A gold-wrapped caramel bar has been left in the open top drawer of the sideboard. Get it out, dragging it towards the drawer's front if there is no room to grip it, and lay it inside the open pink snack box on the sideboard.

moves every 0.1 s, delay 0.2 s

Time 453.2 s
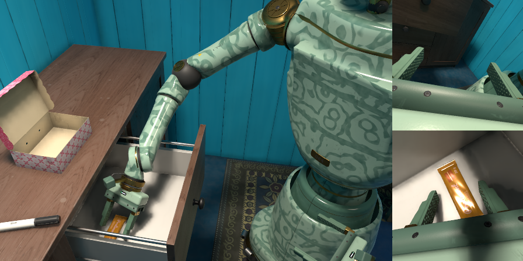C539 R443699384463574443414497551069e496621467 L576688375429507570567479571110e672641346

R500501501500500500460
R500501501500500500460
R500501500500500500473
hold
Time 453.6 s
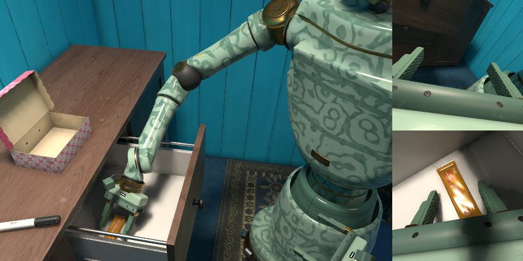C539 R443700384463573443414497551040e496621467 L576688375429507570567479571110e672641346

hold
hold
R506492501
R512481503
R515471505
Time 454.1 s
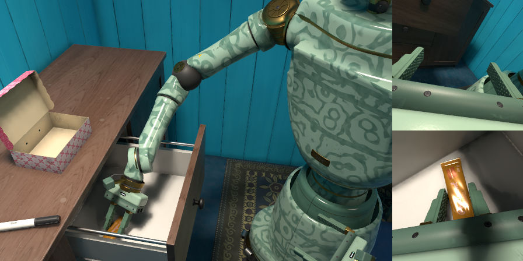C539 R443699384463574443414497551037e496621467 L576688375429507570567479571110e672641346

R518466505
R519462506
R518459506499500500500
R516456507
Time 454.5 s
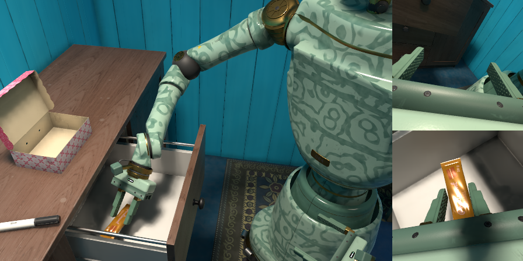C539 R451684387463574443414496551037e496617481 L576688375429507570567479571110e672641346

R514454508500501500500
R510452509500501500500
R505451509
R499451510499501500500
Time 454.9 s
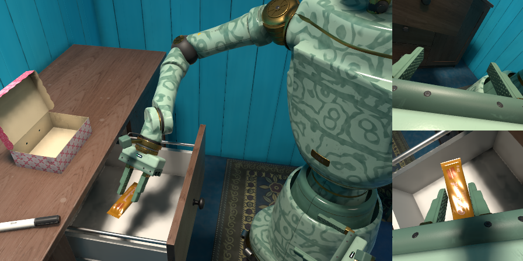C539 R457666390462573443415496552037e495611488 L576688375429507570567479571110e672641346

R493451512500502500500
R486453513500502499500
R480456514501502499500
R473460516501503499500
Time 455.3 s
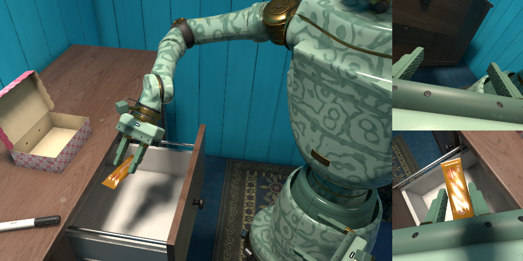C539 R455641396460573444416497555037e493598497 L576688375429507570567479571110e672641346

R467465518501504498500
R461473520502505498500
R457481520503505499500
R454489520503505499500
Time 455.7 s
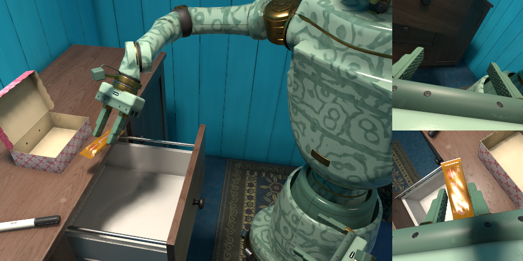C539 R443627402459574447419498558037e493591499 L576688375429507570567479571110e672641346

R454496520503505499500
R455500520503505499500
R459504518503505499500
R468505514
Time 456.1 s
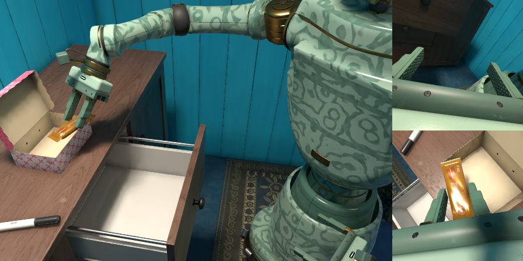C539 R420623412458578454424497564037e490589493 L576688375429507570567479571110e672641346

R477505510502502500500
R487503506501502500500
hold
hold
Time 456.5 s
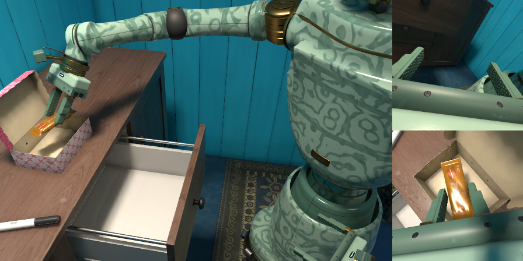C539 R410624417457580457426496567037e488589487 L576688375429507570567479571110e672641346

hold
R497512497
R495523494
R495529493
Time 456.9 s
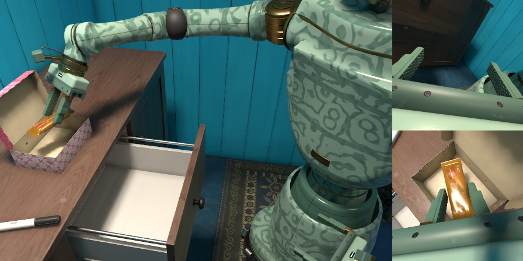C539 R409625417457579457426496567037e488589488 L576688375429507570567479571110e672641346

R496528494e499507492
R497525496
R498521498
R499517498
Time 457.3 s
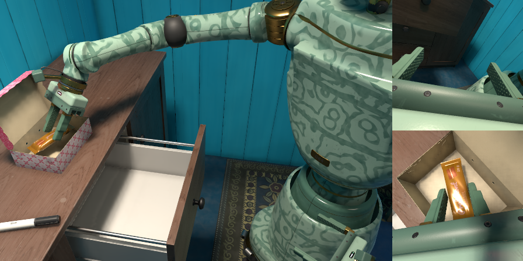C539 R407637414457580457426496567037e487593483 L576688375429507570567479571110e672641345

R499512499
R500506500
hold
hold
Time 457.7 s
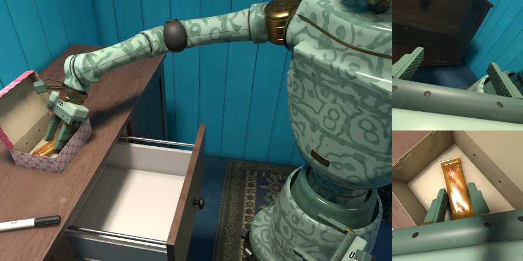C539 R406643413457579457426496567037e487596481 L576688375429507570567479571110e672641345

hold
R500501500500500500516
hold
hold
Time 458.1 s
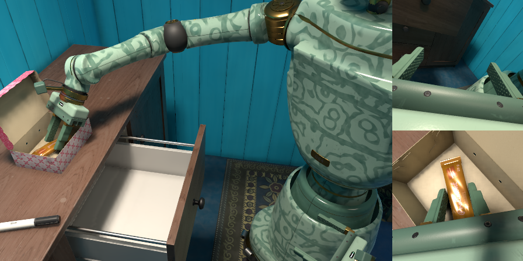C539 R406643413457579457426496567045e487597481 L576688375429507570567479571110e672641345

hold
R502495502
R504485504
R507475508500501500500
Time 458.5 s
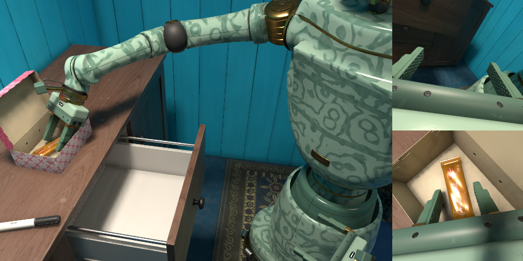C539 R407642414457579457426496567052e487596482 L576688375429507570567479571110e672642345

R511467511
R514462515500500500515
R518460519
R521461522
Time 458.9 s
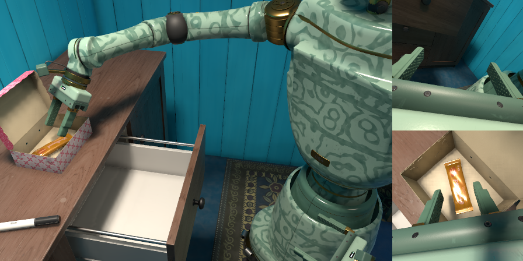C539 R410631417456579458427496568052e488592487 L576688375429507570567479571110e672642345

R522463524
R521470522
R519477519
R513486513
